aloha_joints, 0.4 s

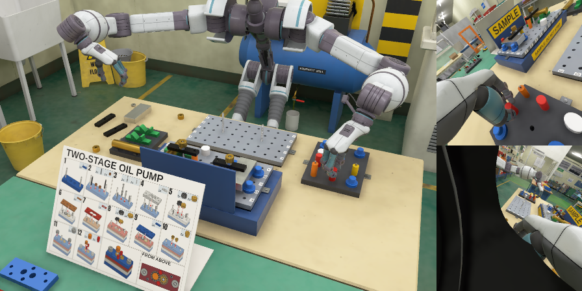R joints 115 69 -63 85 122 -100 -62, 671 -461 155, -15 0 -99, 4 100 0, 74, tips 22 11 154, 34 105 155, 9 105 155. L joints 105 61 -57 77 89 -67 -19, 866 481 66, 0 0 -100, -86 50 0, 12, tips 22 -42 153, 34 -74 154, 9 -75 155. Torso joints 288. Base. Camera 2013 506 877, -78 -29 -55, -35 94 -1
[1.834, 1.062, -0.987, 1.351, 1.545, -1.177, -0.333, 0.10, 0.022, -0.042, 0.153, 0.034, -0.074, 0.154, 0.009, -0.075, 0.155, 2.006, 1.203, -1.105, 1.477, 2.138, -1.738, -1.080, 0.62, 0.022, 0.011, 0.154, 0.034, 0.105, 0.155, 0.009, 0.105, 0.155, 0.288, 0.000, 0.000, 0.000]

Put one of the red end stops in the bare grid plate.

[1.915, 1.052, -0.990, 1.347, 1.559, -1.253, -0.324, 0.00, 0.022, -0.055, 0.149, 0.033, -0.067, 0.152, 0.009, -0.067, 0.152, 2.006, 1.204, -1.105, 1.476, 2.138, -1.738, -1.080, 0.62, 0.022, 0.010, 0.154, 0.034, 0.106, 0.155, 0.009, 0.105, 0.155, 0.288, 0.000, 0.000, 0.000]
